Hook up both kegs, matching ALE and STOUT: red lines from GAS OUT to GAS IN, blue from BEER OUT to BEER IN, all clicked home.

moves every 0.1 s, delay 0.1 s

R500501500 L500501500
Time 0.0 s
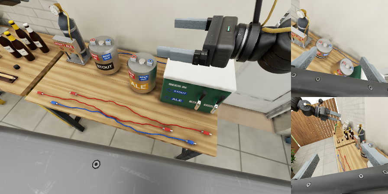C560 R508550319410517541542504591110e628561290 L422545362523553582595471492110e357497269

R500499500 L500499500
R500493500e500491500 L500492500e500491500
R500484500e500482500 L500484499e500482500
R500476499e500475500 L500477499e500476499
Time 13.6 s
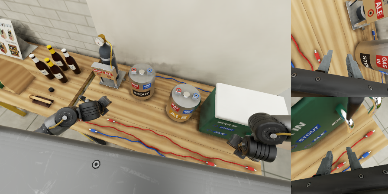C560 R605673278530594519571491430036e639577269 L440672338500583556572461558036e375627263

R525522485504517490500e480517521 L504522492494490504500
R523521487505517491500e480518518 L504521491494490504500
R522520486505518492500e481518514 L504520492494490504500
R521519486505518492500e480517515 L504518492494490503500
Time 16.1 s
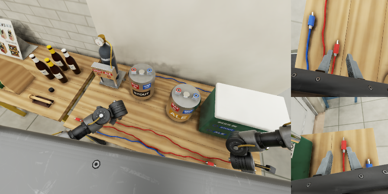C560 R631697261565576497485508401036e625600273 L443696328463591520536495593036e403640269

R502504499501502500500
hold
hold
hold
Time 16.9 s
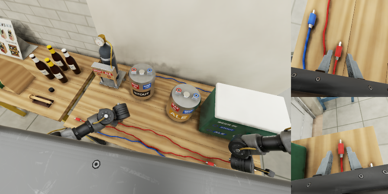C560 R635704259566575495480511403036e626602271 L441704328456588519533496594036e404639273

R508514498e506504486 L493519501
R505510499e504502490 L497512501
R503506499e503501492 L498507501
R501504499e503501493 L499505500
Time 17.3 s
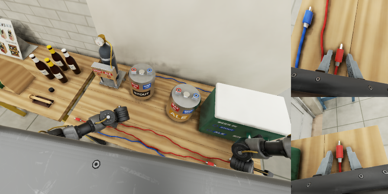C560 R638710258566575496481511402036e628604265 L439711329453586519533497594036e404638277

hold
hold
R500501500
R500501500500500500464 L500502500500500500464
hold
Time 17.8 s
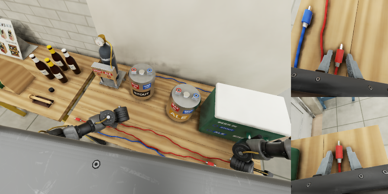C560 R638710258566575496481511402036e628605263 L438711329454586519533497594036e404638277

hold
hold
hold
hold
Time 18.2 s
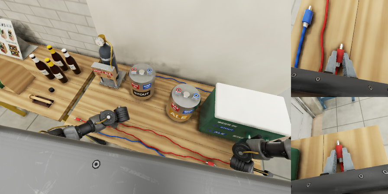C560 R638710258566575496481511402016e628605264 L438711329453586519533497594015e404638277

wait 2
R495492501 L501493500
R489481503501500501500 L501484501500501500500
R477472508504500505500 L500478503500505500500
R466468511507501509500 L498477506500508500500
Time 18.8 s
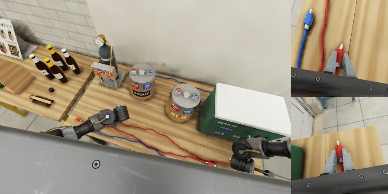C560 R635705258565576496481512403016e629603263 L439707329454587520534497594015e403638276

R456467517509501513500e506482511 L497479508500510500500
R453470520509501514500e501480521 L495484509500511500500
R451473523508502514500e493480532 L494488509500512500500
R451476524508503514500e486477541 L493489511500512500500
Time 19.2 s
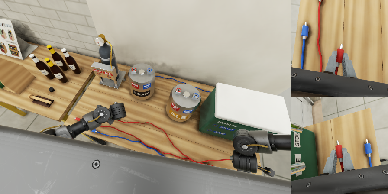C560 R618692266550586506477520405016e632596267 L438698333457587526548496588015e399637276

R451477525507503513500e479477547 L493490511500512500500
R451478525506502512500e474478546 L492490513501511500500
R451478527506502512500e472477542 L491491513501512500500
R452479528506503511500e474479537 L490492514500512500500
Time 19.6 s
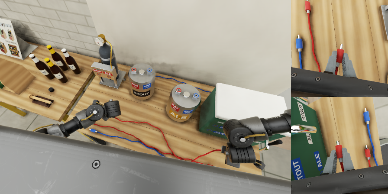C560 R597682276534593514469525408016e624588284 L435694337462586534561496579015e393635275

R452480529505503511500e470476536 L490493514500512500500
R452481530505503511500e470477531 L490493515500511500500
R453481531505503510500e474479526 L488493516500511500500
R453482532505504510500e478483520 L488494516500512500500
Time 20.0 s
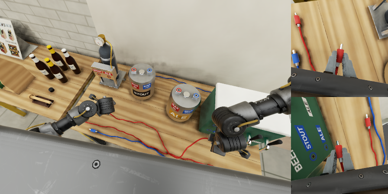C560 R578673288520596520461527412016e612578299 L430690343468586539574496567015e389632275

R454483533505504510500e480483517 L488495516501512500500
R455483533505503510500e481482515 L488495517501512501500
R455482534504503510500e483483513 L488495517500511500500e493496497
R455483535504504510500 L488496517500511500500e495498495
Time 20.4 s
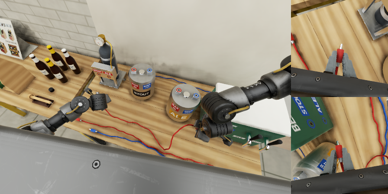C560 R559665302508596526453527416016e603571307 L425687351475586545584497554015e384629276

R456484535504504509500 L489496516500512500500e494496498
R457484536505504509500 L488495518501512501500
R457484537505504509500 L488496518500512500500
R457484538505505510500 L488497517500512500500
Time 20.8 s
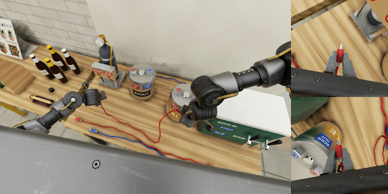C560 R541658317498595532445525420016e596566312 L421686358482586548592497539015e381627276

R458485539504505509500 L489497516500511500500
R458485539504505509500 L490496517500511501500
R459485540505505509500 L491496517500512500500
R460485540505506510500 L490497516500512500500
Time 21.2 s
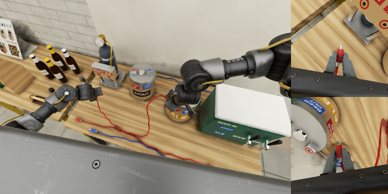C560 R523652333489592537436522426016e588564315 L416684365490586551597498523015e377623279

R461486541505506510500 L491498516500512500500
R461487542505506509500 L492497516500512501500
R461487542505506509500 L493497516500512501500
R462488542506507510500 L493497515499511500500e497493510
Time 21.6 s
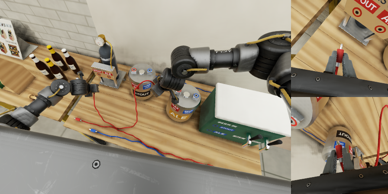C560 R507645351481587544428518433016e581565317 L413682372498586552600498506015e373619283

R463489544506508510500 L494498515499511500500
R464489545506509510500e473504503 L495498514500512500500
R464489546507510511500e471504502 L496498514500512501500
R466492545508511512500e471509500 L497498513500511501500
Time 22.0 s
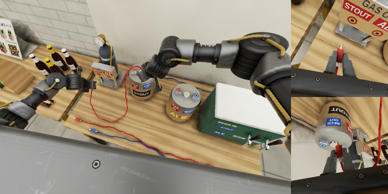C560 R492640369475581553418512443016e570567318 L410681378506586551599499489015e372615287

R469495543509513512500e472512499 L499498514500511500500
R474499539509513512500e473515497 L500499514500511500500
R481505530507511510500 L501499515499509500500
R488510521506508507500 L502499514500506501500
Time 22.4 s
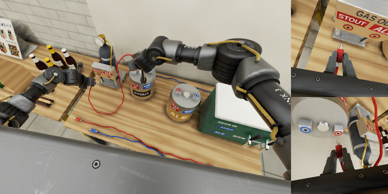C560 R480638386473570566409503459016e557571318 L410680384514586549597499474015e373613292

R495508510 L502500509500503500500
R499504503502502501500
hold
hold
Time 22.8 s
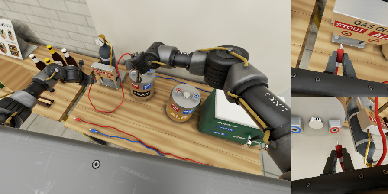C560 R477640390474566571406501465016e552575317 L410680387516586548595499470015e375611296

hold
hold
hold
R501502500
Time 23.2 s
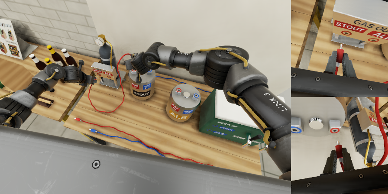C560 R477641390474566571406501465016e552575317 L410680387516586548595499470015e375611296

hold
hold
hold
R501506498500500501500 L503500504500501501500
R502510497 L506499508
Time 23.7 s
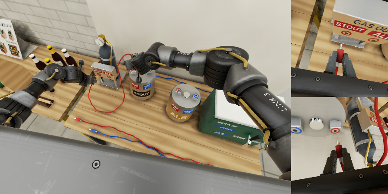C560 R477641390474566571406501465016e552576317 L410680387516586548595499470015e375611296

R503513498 L508499510500501500500
R503512499 L507499511
R501511499 L504500510
R499510499 L503500509
